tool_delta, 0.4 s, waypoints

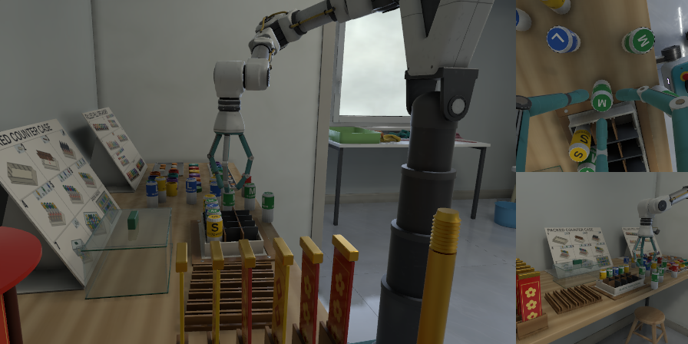R -73 257 986, 0 100 0, 82 0 -57, 41, tips 0 -27 200, 24 14 199, -23 13 199. Base. Camera 349, 0 21 98, 100 -2 0

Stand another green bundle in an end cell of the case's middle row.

R500499530500500500500t500500500i500500500m500500500
